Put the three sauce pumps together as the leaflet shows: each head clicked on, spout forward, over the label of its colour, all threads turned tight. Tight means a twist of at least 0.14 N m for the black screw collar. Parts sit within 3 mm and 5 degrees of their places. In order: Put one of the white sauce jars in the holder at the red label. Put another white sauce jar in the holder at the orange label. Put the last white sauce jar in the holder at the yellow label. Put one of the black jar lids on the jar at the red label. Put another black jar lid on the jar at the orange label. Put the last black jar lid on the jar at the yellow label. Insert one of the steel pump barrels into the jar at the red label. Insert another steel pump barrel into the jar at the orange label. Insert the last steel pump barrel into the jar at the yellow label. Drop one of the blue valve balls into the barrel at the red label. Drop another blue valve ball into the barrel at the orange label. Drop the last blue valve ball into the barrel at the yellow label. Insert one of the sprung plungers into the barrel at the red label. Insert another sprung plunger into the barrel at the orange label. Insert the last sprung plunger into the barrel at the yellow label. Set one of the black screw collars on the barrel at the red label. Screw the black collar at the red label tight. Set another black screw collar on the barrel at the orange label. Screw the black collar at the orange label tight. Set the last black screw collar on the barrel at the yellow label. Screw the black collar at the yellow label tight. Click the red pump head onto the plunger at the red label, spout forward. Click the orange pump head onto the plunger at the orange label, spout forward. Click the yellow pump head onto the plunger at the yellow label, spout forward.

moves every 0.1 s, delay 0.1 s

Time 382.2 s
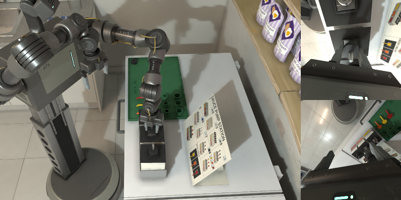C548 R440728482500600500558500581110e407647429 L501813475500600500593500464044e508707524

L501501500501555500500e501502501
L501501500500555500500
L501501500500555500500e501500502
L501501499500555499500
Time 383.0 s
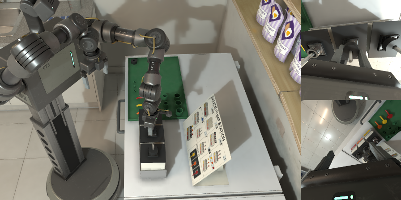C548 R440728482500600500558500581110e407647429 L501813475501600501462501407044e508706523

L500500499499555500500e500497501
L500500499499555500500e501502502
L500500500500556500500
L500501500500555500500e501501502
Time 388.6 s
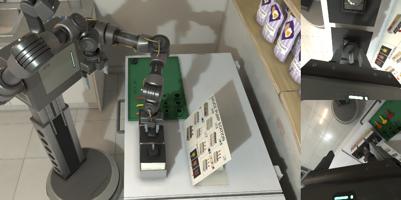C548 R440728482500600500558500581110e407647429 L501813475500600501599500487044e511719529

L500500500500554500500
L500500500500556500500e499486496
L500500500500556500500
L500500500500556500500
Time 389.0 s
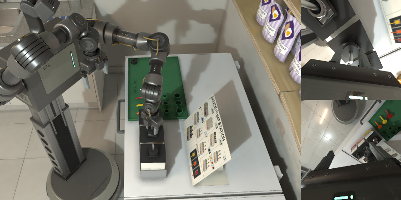C548 R440728482500600500558500581110e406648429 L501814475500600500563500423044e510715528

L500500500500557500500
L500500500500557500500
L500500500501556500500e496486492
L500500500501557500500
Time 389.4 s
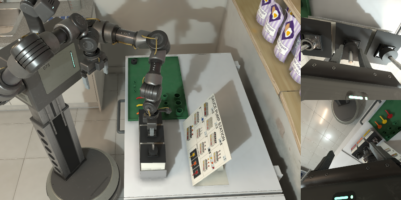C548 R440728482500600500558500581110e407648429 L501814475500600500487500401044e510711526

L500500500500556500500
L500500500500557500500e500497500
L500500500500556500500
L500500500500556500500e500501500
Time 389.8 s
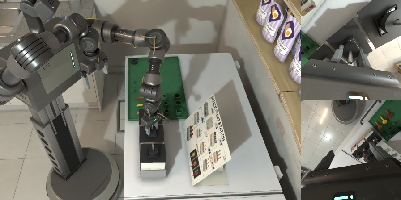C548 R440728482500600500558500581110e407647429 L501814475500600500420500441044e508707524

L500500500500556499500
L500500500500556499500e501501502
L500500500500556499500e501500502
L500500500500557500500e501502502
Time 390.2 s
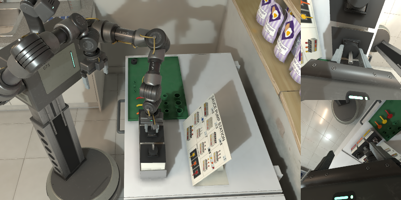C548 R440728482500600500558500581110e407648429 L501814475500600499401500517044e508706524

L500500500500556500500
L500500500500556500500e500500500
L500500500500557499500
L501500500500557499500
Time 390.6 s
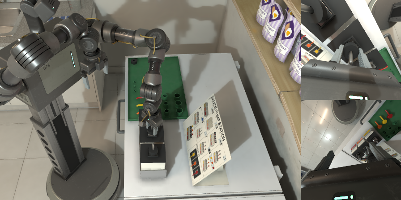C548 R440728482500600500558500581110e406648429 L501814475499600500443500582044e508706524

L501500500500557500500
L501500500500552500500
L500500500500534499500
hold
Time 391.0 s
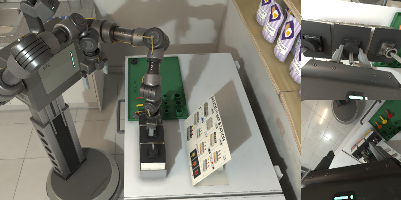C548 R440728482500600500558500581110e406648429 L501814475499600500516500599044e507703521

hold
L500500500500500500500
hold
L500500500500500500510
hold
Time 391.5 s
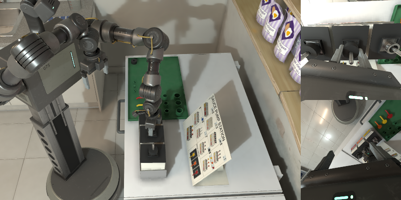C548 R440728482500600500558500581110e406648429 L501814475499600500521500598044e506702521

hold
hold
L500499500500496500500
L500499500500478500500
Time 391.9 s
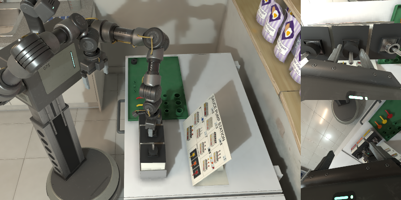C548 R440728482500600500558500581110e406648429 L501814475499600500521500598054e506702521

L500500500500457500500
L500501500500446500500
L500500500500444500500
L500500500500443500500
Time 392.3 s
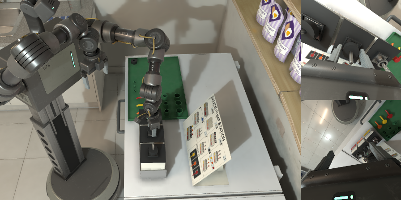C548 R440728482500600500558500581110e406648429 L501814475499600500462500593054e508706523

L500500500500444500500
L499500500500444500500
L500500500500444500500
L499500500500444500500
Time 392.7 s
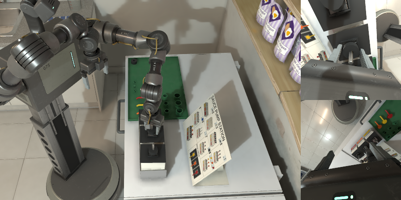C548 R440728482500600500558500581110e406648429 L501814475499600500407500537054e510711526

L500500500500443499500e502510503
L500500500500443500500
L500500500500443500500
L500500501500444500500
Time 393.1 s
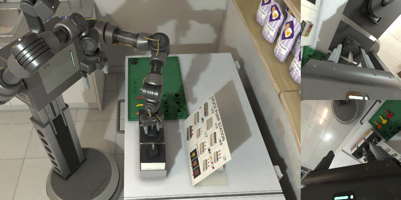C548 R440728482500600500558500581110e407647429 L502814475500600500409500458054e511716528

L500500500500444500500
L500500500500444500500e500507501
L499500500500444500500e500500497
L500499500500444499500
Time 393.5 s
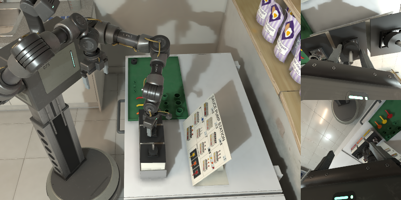C548 R440728482500600500558500581110e407647429 L502814475500600500468500405054e511721530

L499500500500444500500e500500498
L500499500500444500500e499495497
L500500500500444500500
L500500500500444500500e500501499
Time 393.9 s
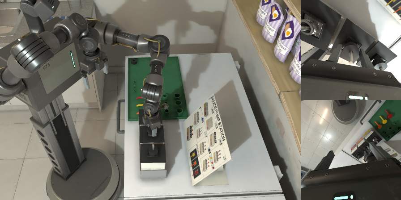C548 R440728482500600500558500581110e407647429 L502814475501600500545500411054e511720529

L500501500500443500500e500503500
L500499500500443500500e500497499
L499499500499448500500e500495500
L499501500500466500500
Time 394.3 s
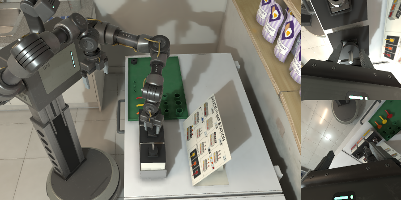C548 R440728482500600500558500581110e407647429 L502814475500600501596500471054e511720529

hold
hold
L500499500500500500486
hold
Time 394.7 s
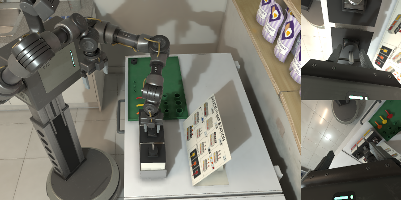C548 R440728482500600500558500581110e407647429 L502814475500600501600500491054e511720529

hold
hold
L500500500500504500500
L500500500500523500495
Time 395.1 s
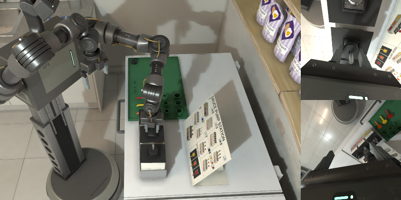C548 R440728482500600500558500581110e407647429 L501814475500600501600500491045e511720529

L500500500500543500500
L500500500500554500500
L500500500500556500500e500488496
L500500500500556500500
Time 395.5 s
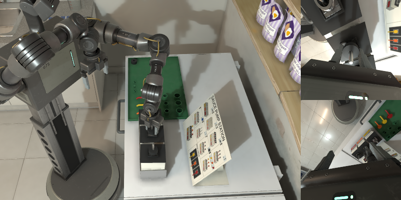C548 R440728482500600500558500581110e407647429 L501814475500600501577500436045e510717528

L500500500500556500500
L500500500500557500500e497487494
L500500500500557500500
L500500500500556500500
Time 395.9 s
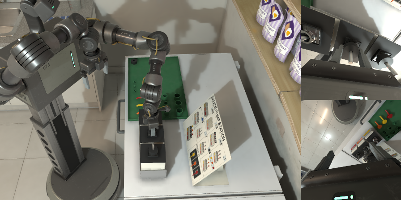C548 R440728482500600500558500581110e407647429 L501814475500600500506500400045e510712526

L500500500500556500500
L500500500500557500500
L500500500500557500500e498493497
L500500500500556499500
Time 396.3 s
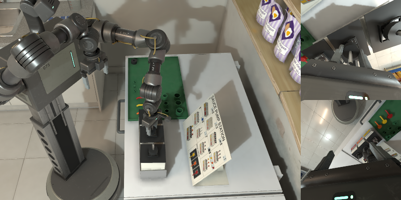C548 R440728482500600500558500581110e407647429 L501814475500600499432500426045e509708524

L500500500500556499500e500500500
L500500500500556500500
L500500500500556500500e501503502
L500500500500557500500
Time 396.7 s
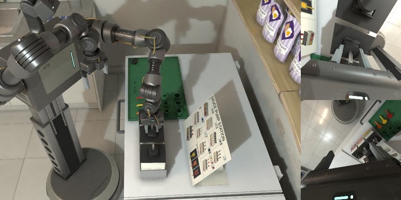C548 R440728482500600500558500581110e407647429 L501814475500600499400500497045e508707524

L500500500500557500500e501503501
L500500500500556499500
L500500500500556499500e501503501
L500500500500557500500
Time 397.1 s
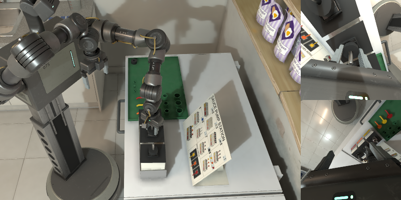C548 R440728482500600500558500581110e407647429 L501814475500600499429500570045e508707524

L500500500500557500500
L500500500500556500500
L500500500500553499500
L500500500500534499500
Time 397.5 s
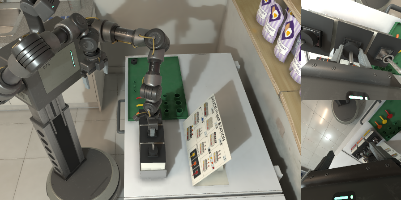C548 R440728482500600500558500581110e407647429 L501815475499600500501500600045e508705522

L500500500500514500500
hold
hold
hold
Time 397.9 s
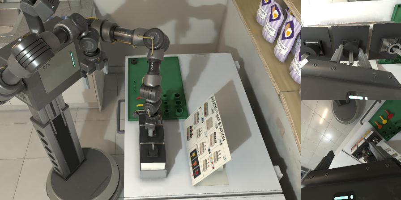C548 R440728482500600500558500581110e407647429 L501815475499600500522500597045e507703521

L500500500500500500510
hold
hold
hold
L500500500500496500500
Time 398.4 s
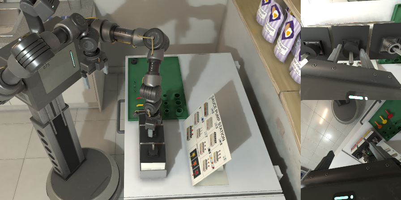C548 R440728482500600500558500581110e407647429 L501815475499600500522500597055e507703521

L500500500500477500500
L500500500500457500500
L499500500500446500500
L500500500500444500500
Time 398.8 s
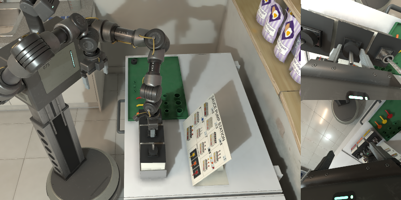C548 R440728482500600500558500581110e407647429 L501815475499600500482500598055e508706522

L500500500500444500500
L500500500500443499500
L500500500500444499500
L500500500500444500500e503509505
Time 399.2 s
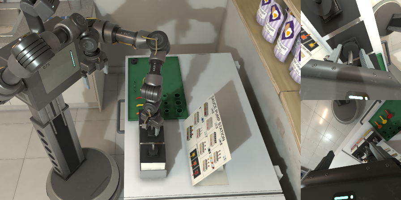C548 R440728482500600500558500581110e407647429 L501815475500600500416500555055e510711526

L500500500500443500500
L500500500500443500500
L500500500499443500500
L500500500500444500500
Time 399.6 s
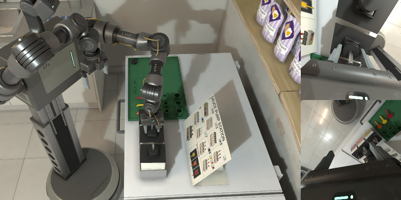C548 R440728482500600500558500581110e407647429 L501815475500600500403500477055e510716528

L499500500500444500500
L499500500500444500500e500508501
L500500500500443500500
L500499499500443500500e500501499
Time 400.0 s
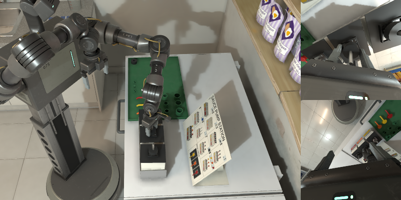C548 R440728482500600500558500581110e407647429 L501815475500600500449500414055e511720529

L500500501500443500500
L500499500500444500500e500497497
L500499500500444500500e499495497
L500500500500443500500
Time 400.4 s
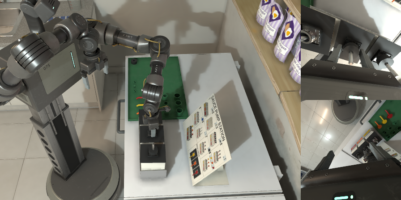C548 R440728482500600500558500581110e406648429 L502814475500600500528500404055e511721530

L499501500500443500500e500502499
L500501501500444500500
L500499500500444500500e500497499
L500499500500447500500e499496498
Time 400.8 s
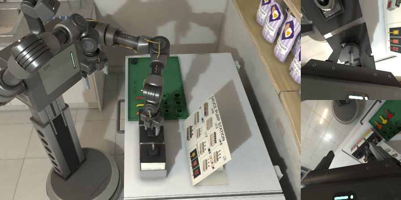C548 R440728482500600500558500581110e406648429 L502815475500600500589500453055e511722529

L499500500500466500500
L499501500500486500500
hold
L500499500500500500485
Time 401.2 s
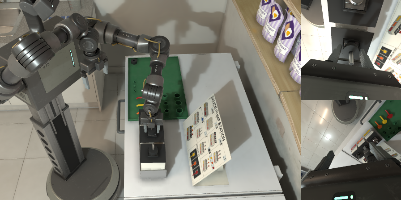C548 R440728482500600500558500581110e407647428 L501815475500600501600500493055e511721529

hold
hold
hold
L500500500500504500500
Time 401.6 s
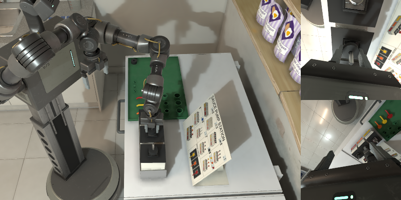C548 R440728482500600500558500581110e407647428 L501815475500600501600500493045e511721529

L500500500500523500494
L500500500500544500500
L500500500500555500500e500488495
L500500500500558500500
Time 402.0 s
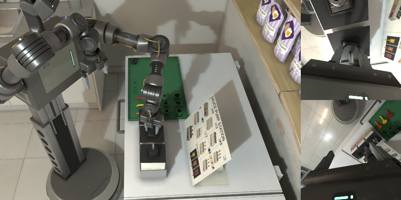C548 R440728482500600500558500581110e407647428 L501815475500600500588500453045e511720529

L500500500500558500500
L500500500500557500500
L500500500500557500500e498486495
L500500500500558500500
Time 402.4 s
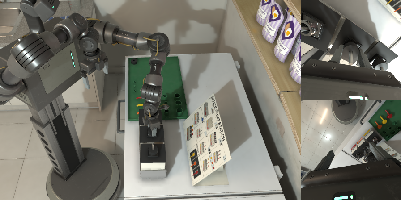C548 R440728482500600500558500581110e407647429 L502815475500600500525500403045e510715527

L500500500501558500500
L500500500501558500500
L500500500500557500500
L500500500500557500500
